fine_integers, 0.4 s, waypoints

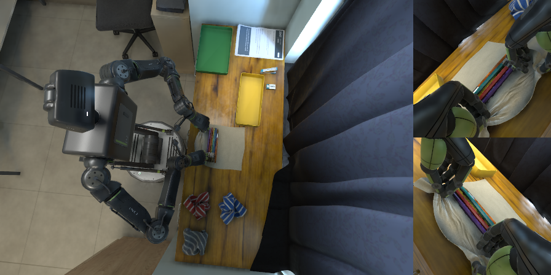R 407 -67 764, 0 6 -100, 93 36 2, 22, tips 16 31 123, 21 67 124, 4 70 124, -13 68 122, -27 70 110. L 414 81 785, 1 -5 -100, -94 35 -2, 0, tips 14 -49 121, 21 -53 125, 4 -53 124, -12 -49 122, -28 -51 109. Base. Camera 467 -190 1922, -2 20 -98, 100 8 0
40725,-6704,76403,-17536,-25626,-732,2217,1583,3148,12261,2120,6681,12447,438,7049,12439,-1273,6758,12153,-2738,6978,10961,41422,8075,78509,17770,-25622,657,0,1375,-4889,12073,2121,-5348,12513,417,-5271,12409,-1242,-4851,12177,-2807,-5123,10934,0,0,0

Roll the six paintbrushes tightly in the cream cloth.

40862,-6602,76054,-17527,-25565,-654,1144,1592,3677,12160,2119,6138,12353,435,6408,12400,-1273,6198,12153,-2746,6412,10963,41443,8075,78488,17772,-25622,654,0,1700,-5978,11573,2002,-4232,12026,443,-4953,12252,-1242,-4844,12177,-2796,-5119,10935,17,-3,0
